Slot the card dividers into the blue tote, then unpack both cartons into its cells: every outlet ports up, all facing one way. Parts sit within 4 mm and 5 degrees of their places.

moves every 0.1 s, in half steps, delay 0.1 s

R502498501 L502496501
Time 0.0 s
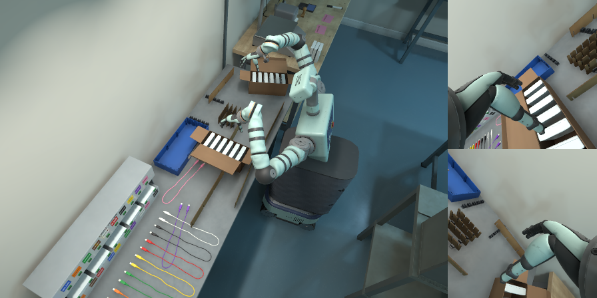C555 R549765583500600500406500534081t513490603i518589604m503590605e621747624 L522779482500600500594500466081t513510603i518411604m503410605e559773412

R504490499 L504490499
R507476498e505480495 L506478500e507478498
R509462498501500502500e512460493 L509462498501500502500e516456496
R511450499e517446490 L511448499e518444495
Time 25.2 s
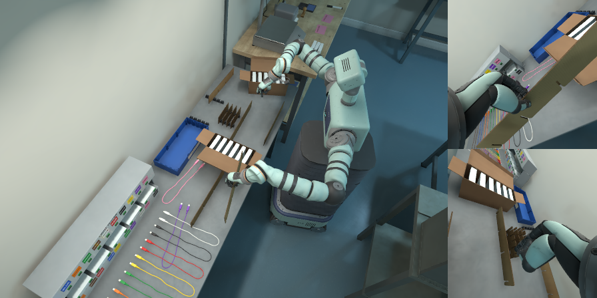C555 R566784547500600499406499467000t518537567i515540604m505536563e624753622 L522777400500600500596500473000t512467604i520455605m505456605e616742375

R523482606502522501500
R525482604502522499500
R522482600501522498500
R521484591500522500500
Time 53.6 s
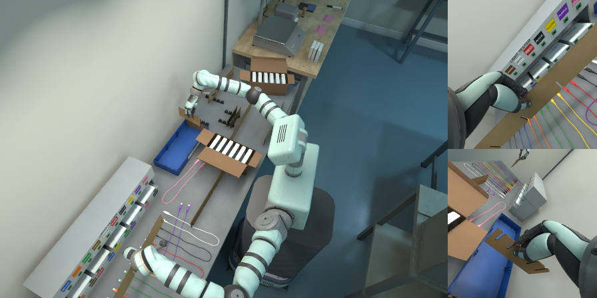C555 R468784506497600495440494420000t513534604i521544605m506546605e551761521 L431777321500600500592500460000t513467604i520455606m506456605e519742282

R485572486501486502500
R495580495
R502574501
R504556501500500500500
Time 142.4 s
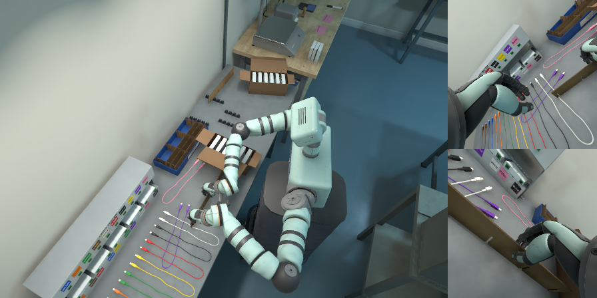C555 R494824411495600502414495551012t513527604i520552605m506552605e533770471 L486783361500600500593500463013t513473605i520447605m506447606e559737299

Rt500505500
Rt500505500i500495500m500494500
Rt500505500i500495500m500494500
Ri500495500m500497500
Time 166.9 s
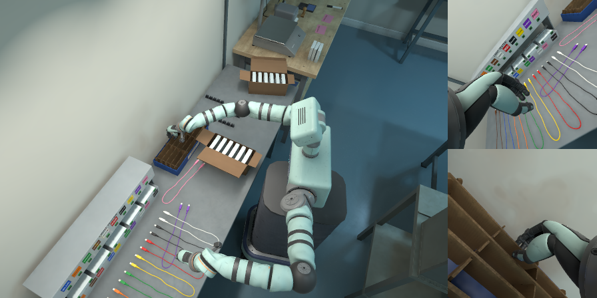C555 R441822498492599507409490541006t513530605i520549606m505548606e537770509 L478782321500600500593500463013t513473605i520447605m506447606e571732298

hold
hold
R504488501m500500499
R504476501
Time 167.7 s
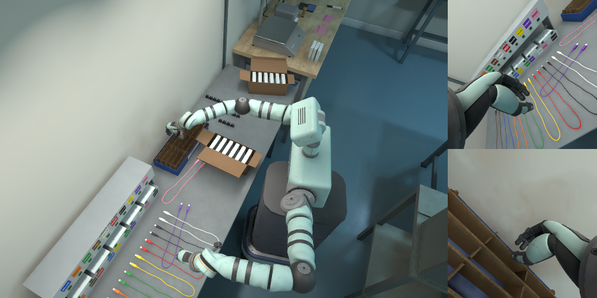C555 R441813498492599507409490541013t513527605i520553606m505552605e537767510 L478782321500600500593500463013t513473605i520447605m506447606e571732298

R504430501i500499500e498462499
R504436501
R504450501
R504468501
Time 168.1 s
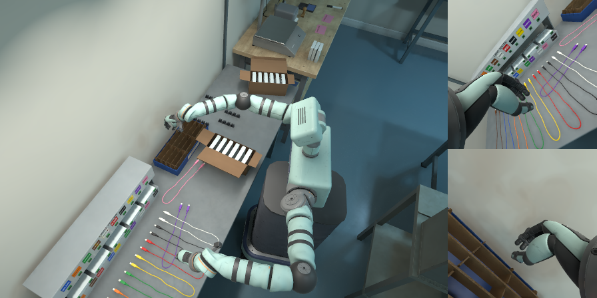C555 R441799498492599507409490541012t513527605i520552606m505552605e537759511 L478782321500600500593500463013t513473605i520447605m506447606e571732298

R501484502
R501494502
R504496501
hold
hold
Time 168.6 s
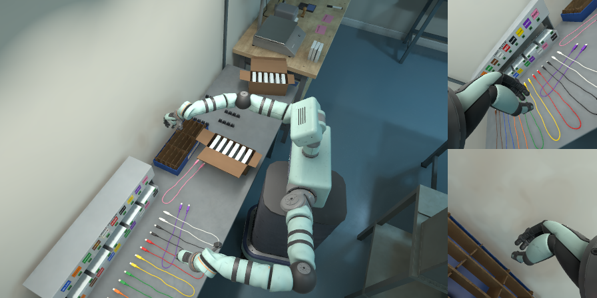C555 R441797498492599507409490541012t513527605i520552606m505552605e537758511 L478782321500600500593500463013t513473605i520447605m506447606e571732298

hold
R513496504500498500500
R530492504500496500500
R550488508498494499500
R570486509499490498500
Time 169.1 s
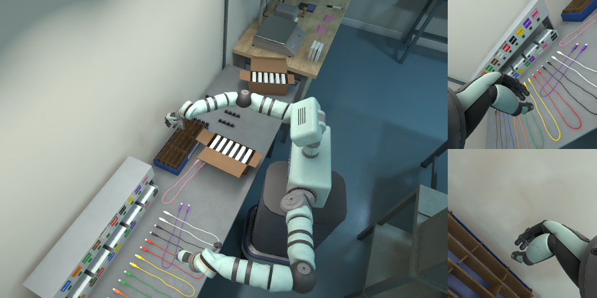C555 R443796499492599507409490540012t513527605i520552606m505552605e539757515 L478782321500600500593500463013t513473605i520447605m506447606e571732298

R586482511499486496500
R596480512497486495500
R601478511497486495500
R601478511497484495500e564478561
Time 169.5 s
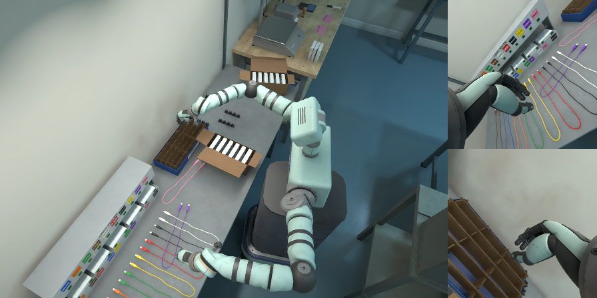C555 R461793501493600505406491532012t513527605i520552606m505552605e550756532 L478782321500600500593500463013t513473605i520447605m506447606e571732298

R600478513497484495500e569474557
R600480513497486495500
R600478513498486493500
R601478511498484493500
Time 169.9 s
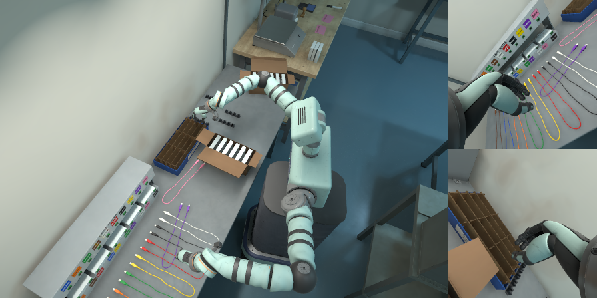C555 R482789503494600503402494521012t513527605i520552606m505552605e566751545 L478782321500600500593500463013t513473605i520447605m506447606e571732298

R601478511497484495500
R596480512497486495500
R589482510498488493500
R576484509497488495500
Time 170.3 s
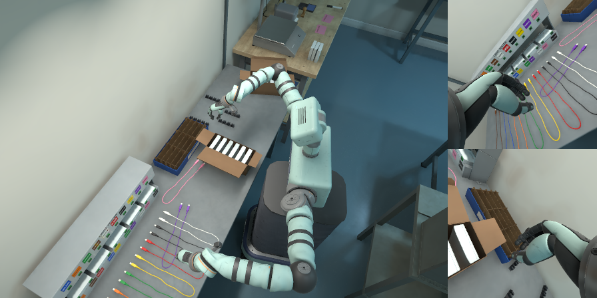C555 R503785506497600502401497510012t513527605i520552606m505552605e584745553 L478782321500600500593500463013t513473605i520447605m506447606e571732298

R554486507497490495500
R534490503
R518494503
hold
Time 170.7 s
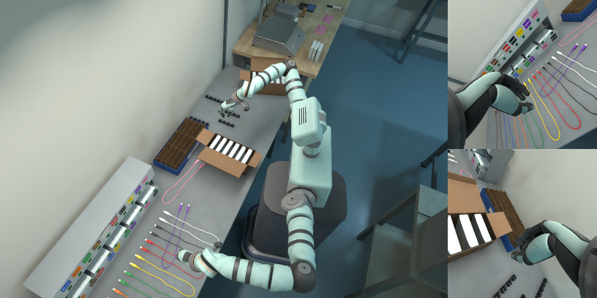C555 R516783507499600500400499503012t513527605i520552606m505552605e596741555 L478782321500600500593500463013t513473605i520447605m506447606e570732298

hold
hold
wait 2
R502498499
hold
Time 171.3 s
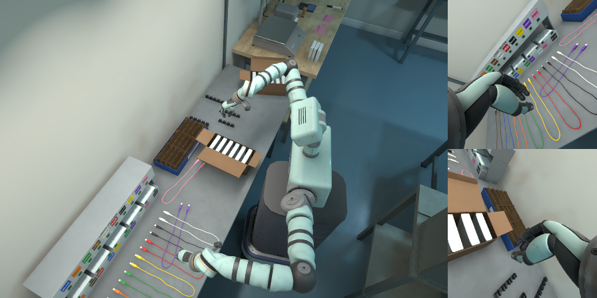C555 R516783507500600500400500503012t513527605i520552606m505552605e597741555 L478782321500600500593500463013t513473605i520447605m506447606e570732298

hold
hold
B499499505
B498495518
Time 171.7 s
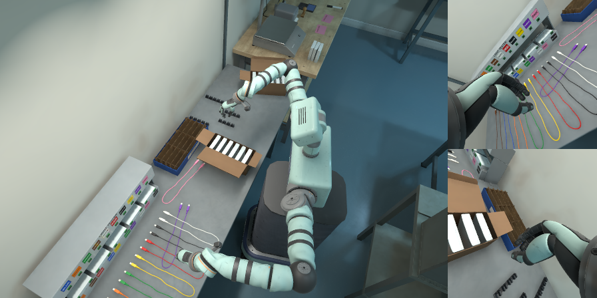C555 R516783507500600500400500503012t513527605i520552606m505552605e597741555 L478782321500600500593500463013t513473605i520447605m506447606e570732298

B497489536
B496484551
B495482558
R503498505 B494483557
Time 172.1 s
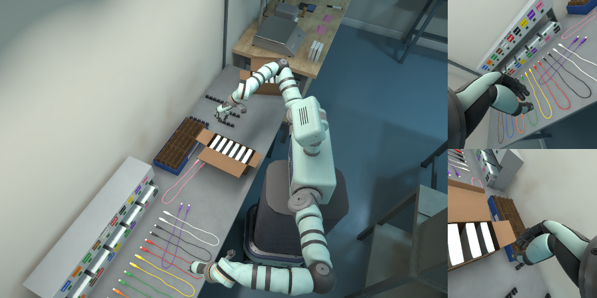C555 R509783499500600500400500491012t513527605i520552606m505552605e586741557 L493782310500600500597500475013t513473605i520447605m506447606e585732298

B495485550
R501498498500498500500 B497489537
R499498498 B499495518
hold
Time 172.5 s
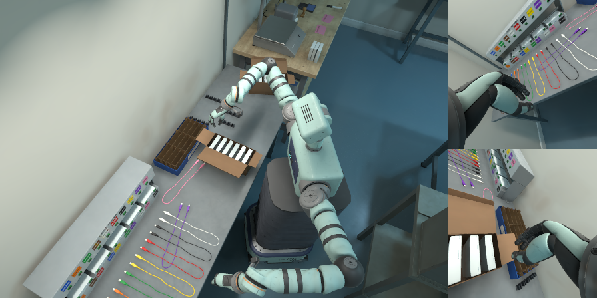C555 R502783491500600500403500477012t513527605i520552606m505552605e569741557 L512782301500600500599500488013t513473605i520447605m506447606e607732301

hold
hold
hold
hold
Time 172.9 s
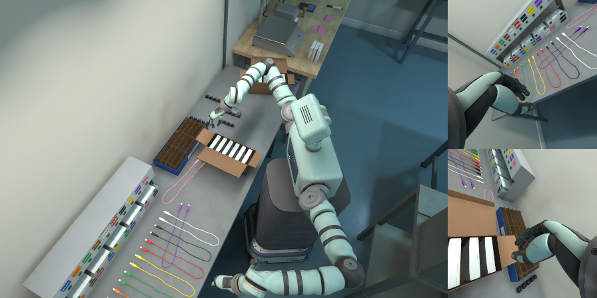C555 R502783490500600500403500477012t513527605i520552606m505552605e568741557 L512782301500600500599500488013t513473605i520447605m506447606e608732302

hold
hold
hold
hold
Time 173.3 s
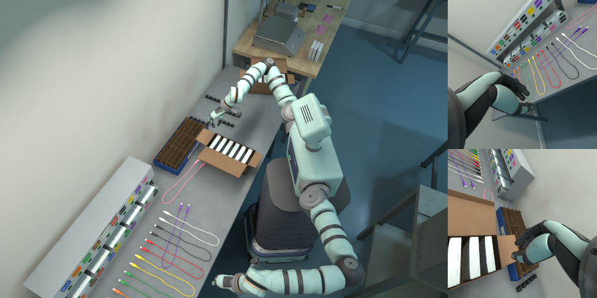C555 R502783491500600500403500477012t513527605i520552606m505552605e568741557 L512782301500600500599500488013t513473605i520447605m506447606e608732302

R501498513500502500500t500499500i500502500m500501500 L502496515t500501500i500499501m500499500
R501500527500504500500t500493500i500507500m500507500 L502494532500502500500t500507500i500494501m500494500
R498502545500506500500t500490500i500510500m500510500 L501490556499504502500i500493500m500493499
R495504563500510500500 L499488579499504502500t500506500
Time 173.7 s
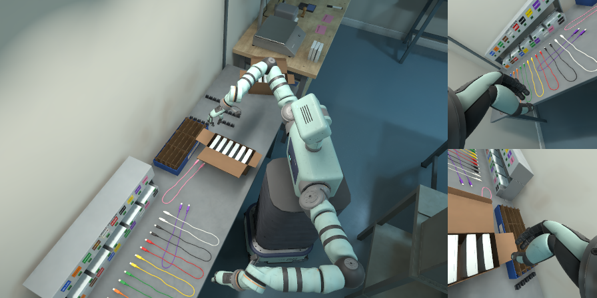C555 R502783494500600500402500479019t513524605i520555606m505555605e570740558 L512782305500600500599500487019t512476605i520444606m506444606e608732302

R492506581500514500500 L497488595501506502500m500497500
R491508593500514500500 L497488603501506502500
R490508597500514500500 L497488607501506502500
R491508593502514501500 L497488607501506502500
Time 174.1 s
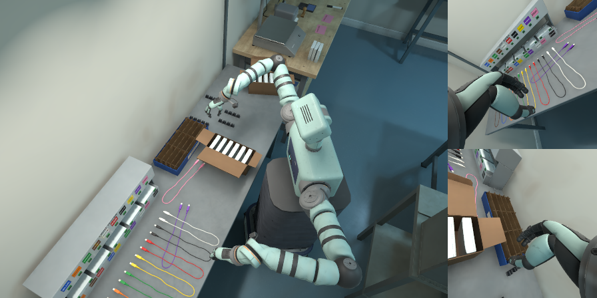C555 R499785512501600500401501489032t513517605i520562606m505562605e580738560 L511780326498600500599502483028t512480605i520440605m506440605e605732301

R492506583501514502500 L498488605502506501500
R493504569499512502500 L498488605502506501500
R494504550500508500500 L497490607501508502500
R497500532502506501500 L497492607503508503500e417530508
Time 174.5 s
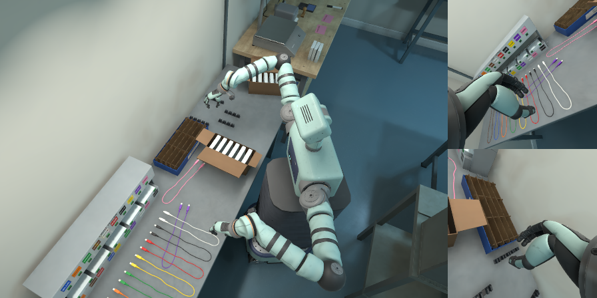C555 R497787529500600499400500498032t513517605i520562606m505562605e587736561 L509778350497600500598503478028t512480605i520440605m506440605e595737300

R500498515 L495494607503506503500e410524517
L497496607501506502500
L498496605501506502500
L498498605502506501500
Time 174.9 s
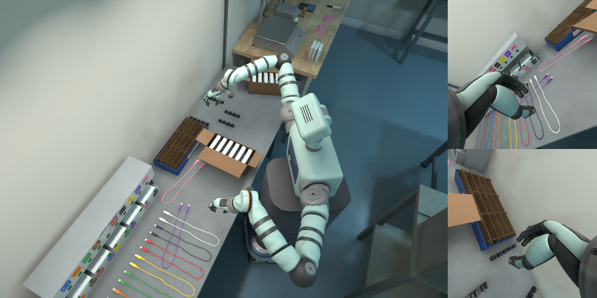C555 R496787532500600500400500500032t513517605i520562606m505562605e588735561 L508777374495600501596505474028t512480605i520440605m506440605e575743303

L497498607502506501500
L497498607501506502500
L498496605501506502500
L500498604501508502500
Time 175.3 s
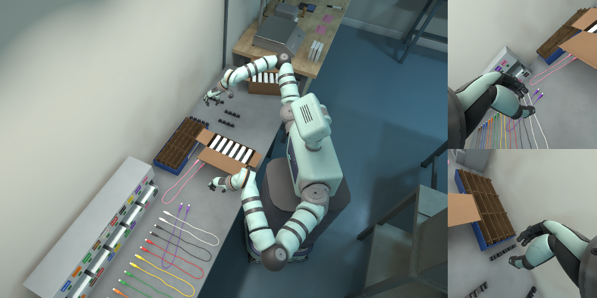C555 R496787532500600500400500500032t513517605i520562606m505562605e588735561 L506777397495600502595506470028t512480605i520440605m506440605e554745316

L500498604501508502500
L498500603503506503500
L497506603503506503500
L497514603501506502500
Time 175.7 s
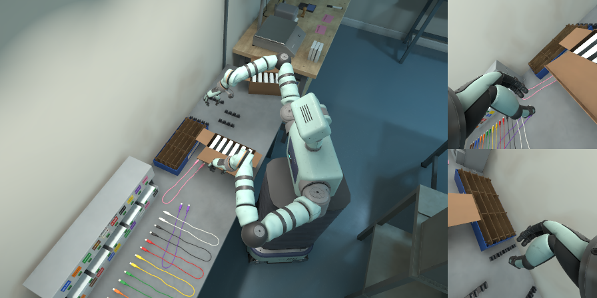C555 R496787532500600500400500500032t513517605i520562606m505562605e588735561 L505778421493600503593507465028t512480605i520440605m506440605e538744334

L497524601501506502500
L498534597503506503500
L499540593503506503500
L498544591503506503500
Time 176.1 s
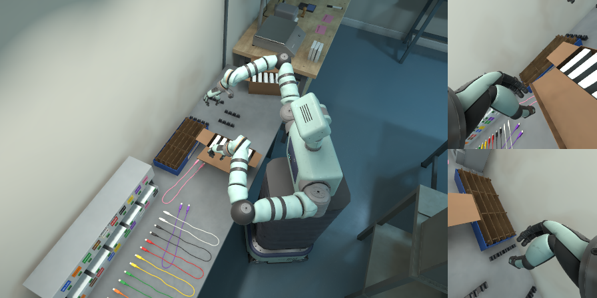C555 R496787532500600500400500500032t513517605i520562606m505562605e588735561 L504784443492600503592508461028t512480605i520440605m506440605e529746355

L496546590501506502500
L496546590501506502500
L497548593503506503500
L498548591503506503500
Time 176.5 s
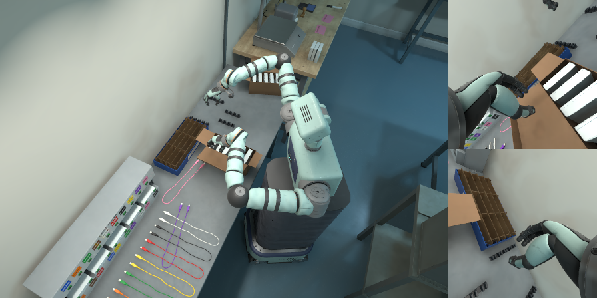C555 R496787532500600500400500500032t513517605i520562606m505562605e588735561 L503794462491600503590509457028t512480605i520440605m506440605e527753375

L496544582503506503500
L497536570503504503500
L499526549
L498516529502502501500
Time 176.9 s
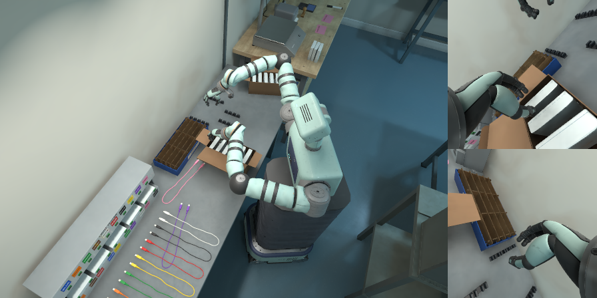C555 R496787532500600500400500500032t513517605i520562606m505562605e588735561 L502804482490599505588511454028t512481605i520440605m506440605e529760392

L497506512502502501500
hold
hold
hold
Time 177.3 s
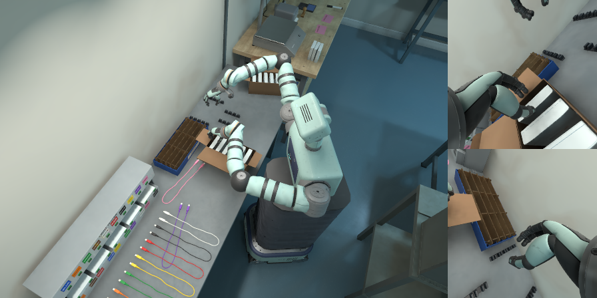C555 R496787532500600500400500500032t513517605i520562606m505562605e588735561 L502806485490599505588512453028t512481605i520440605m506440605e530762396

L502496499
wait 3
R503496497 L502498494
R502496494 L502498492
R502496494
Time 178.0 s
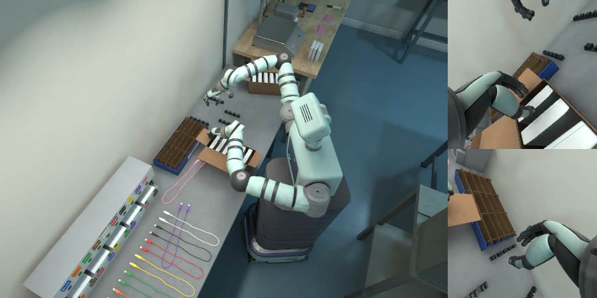C555 R496787532500600500400500500032t513517605i520562606m505562605e588735561 L501806485490599505588512453028t512481605i520440605m506440605e530762396

hold
hold
L504506499
L505516497
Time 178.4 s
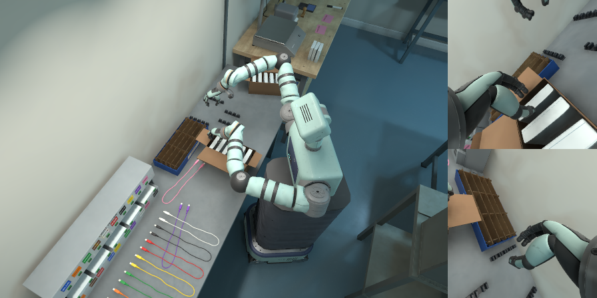C555 R496787532500600500400500500032t513517605i520562606m505562605e588735561 L501806484490599506588512453028t512481605i520440605m506440605e530762396

L505518495
L507514496
L510510494
L510506494t500495500i500502500m500503500
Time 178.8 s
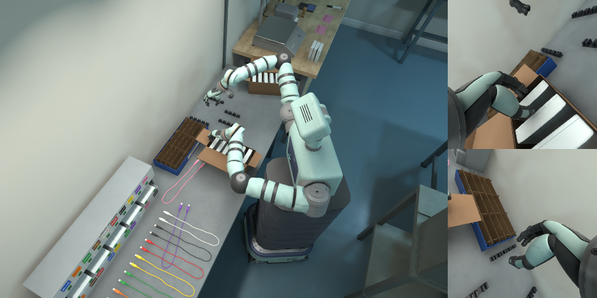C555 R496787532500600500400500500032t513517605i520562606m505562605e588735561 L502810484490599506588512453028t512480605i520440605m506440605e530765395

L510504494t500493500i500504500m500506500
L510504494i500504500
Lt500494500i500504500m500506500
Lt500498499i499500500m500501499
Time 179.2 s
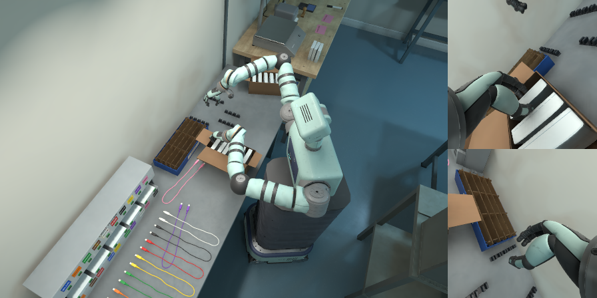C555 R496787532500600500400500500032t513517605i520562606m505562605e588735561 L504812483489599506588512453020t512476605i520443605m506444606e530766395

Lt501492497i499502499m499504498
Lt501487496i499504499m499506497
Lt502483495i499507498m499508497
hold
Lt501485495m500509497
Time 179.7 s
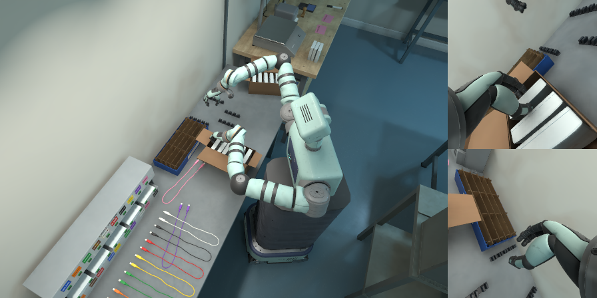C555 R496787532500600500400500500032t513517605i520562606m505562605e588735561 L504812483490599506588512453018t512474604i520444605m505444605e530766395

L501494498
L498492499499500498500
L498490501497502495500
L495488503496500493500
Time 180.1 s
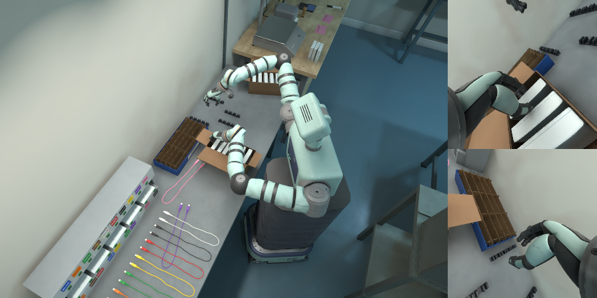C555 R496787532500600500400500500032t513517605i520562606m505562605e588735561 L504812483490599505588511453018t513474604i520444605m506444605e530766395

L495482503496500493500
L493476502496500493500
L493476502496500493500
L498478501496500493500
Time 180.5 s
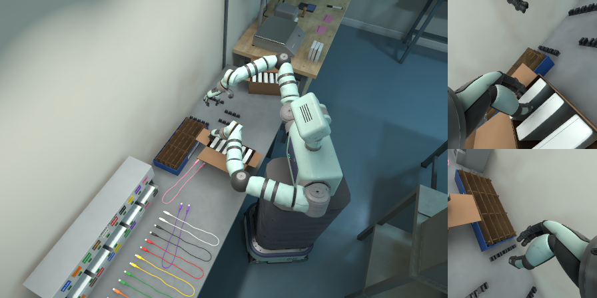C555 R496787532500600500400500500032t513517605i520562606m505562605e588735561 L502809484496600502588504453018t513474604i520444605m506444605e531763397

L500472500
L501464498
L501446496
L503426497
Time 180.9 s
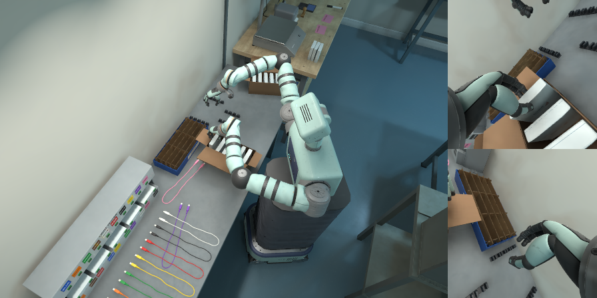C555 R496787532500600500400500500032t513517605i520562606m505562605e588735561 L501803485500600500588500453018t513474604i520444605m506444605e531760399

L504414499
L502408499
L502414494502500499500
L499428489505498497500
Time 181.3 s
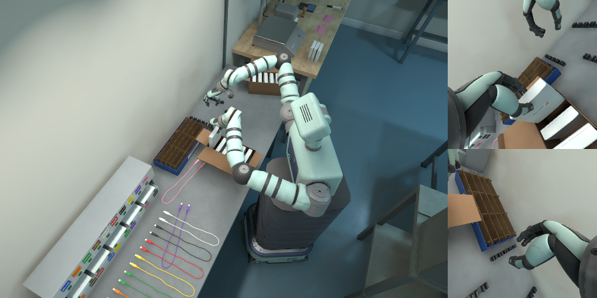C555 R496787532500600500400500500032t513517605i520562606m505562605e588735561 L501789485500600500588500453018t513474604i520444605m506444605e532750399

L494450478509496496500
L487470465516496494500
L479482455524494488500
L476486446529492485500
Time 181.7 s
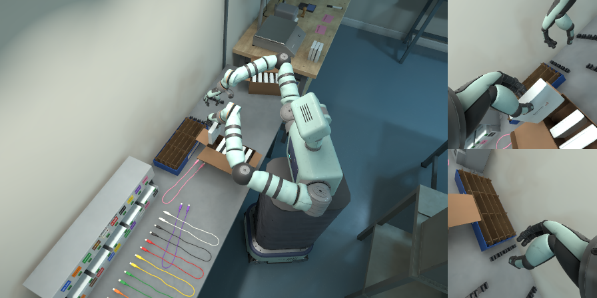C555 R496787532500600500400500500032t513517605i520562606m505562605e588735561 L500776482502600505589501454018t513474604i520444605m506444605e530746394

L475486441531492486500
R503496497 L473486441531492486500
R501496490496500501500 L475488441531492484500
R499494481490502499500 L475490441531492484500
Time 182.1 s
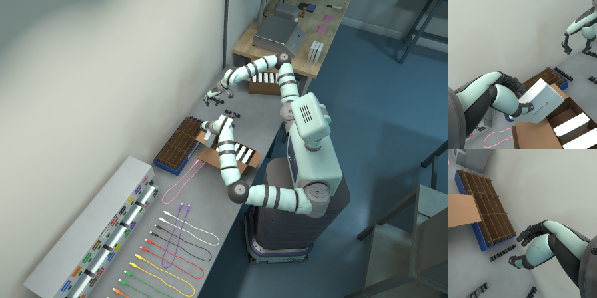C555 R496787532500600500400500500032t513517605i520562606m505562605e588735561 L494772470512594530592501460018t512474604i520444605m506444605e527753377

R493492465482504499500 L473494441531492486500
R487490451473506501500 L473496441531492486500
R485490442466506501500 L475498441531492484500
R485490436465506501500 L475500441531492484500t500486496
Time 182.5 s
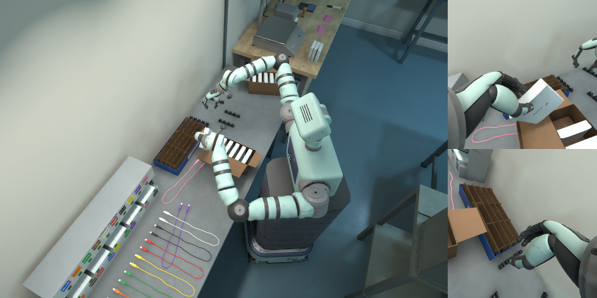C555 R494786524500599486400500503032t513517605i520562606m505562605e585737561 L488771458520583553594499466018t512474604i520444605m506444605e527763362

R483490433462508502500 L475500441533492486500
R483490433462508502500 L474500443533492486500
R484490431462506502500 L476502444531492484500
R484490431462506502500 L476504444531492484500
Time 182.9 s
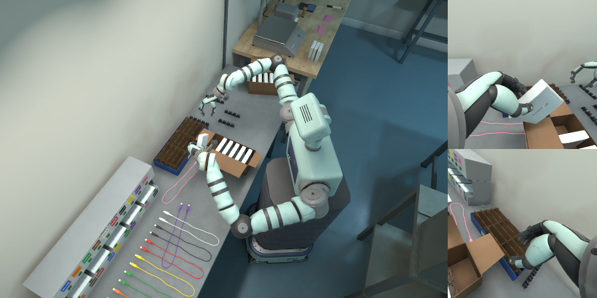C555 R490785509498592460400501508032t513517605i520562606m505562605e580739561 L482771446524564573596496471018t512475604i520444605m506444605e531773350

R483492433463508500500 L474506443531492486500
R483492433463508500500 L474510443531492486500
R484492431462506502500e465518492 L476512444533492484500
R484492431462506502500 L476514444533492484500
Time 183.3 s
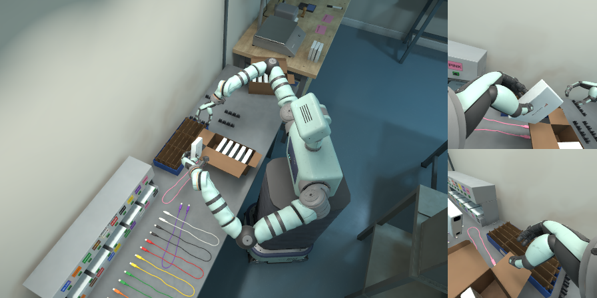C555 R486783496496579439401504512032t513517605i520562606m505562605e573744560 L477772436526546585597492475018t512475604i520444605m506444605e536783343

R484492431464508503500 L476516444531492486500
R484494431464508503500 L478516446531492486500
R486494432462506502500 L478516450529492485500
R486492432463506500500 L483514458526494489500
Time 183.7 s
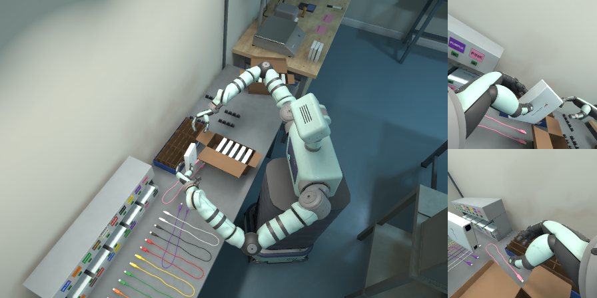C555 R482782480491559420402507516032t513517605i520562606m505562605e566749558 L471775424524521595597487479018t511475604i520444605m506444605e542793341

R484494429463508500500 L490508470519496493500
R484494429462508502500 L493504481512496495500
R484494431462508502500 L498500491
R484494431463508500500
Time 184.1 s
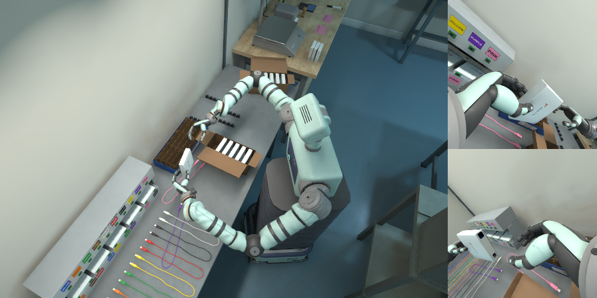C555 R478780464487534407402512518032t513517605i520562606m505562605e556763554 L467778416521503598596483480018t511475604i520444605m506444605e545799341

R484494438465508501500
R486494444468508502500 L502496499
R493494459479506502500
R497496474487504501500
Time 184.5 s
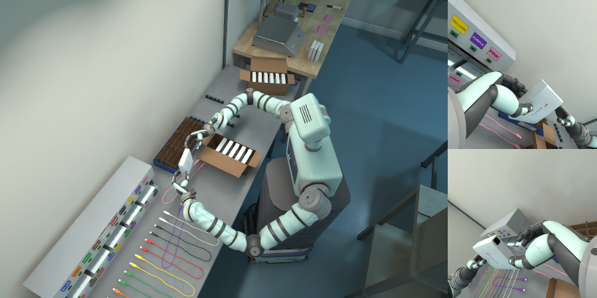C555 R474778448481505402403518519032t513517605i520562606m505562605e550786543 L466778415520501598596482481018t511475604i520444605m506444605e545799341

R499496487492502500500
hold
Lt502485496
hold
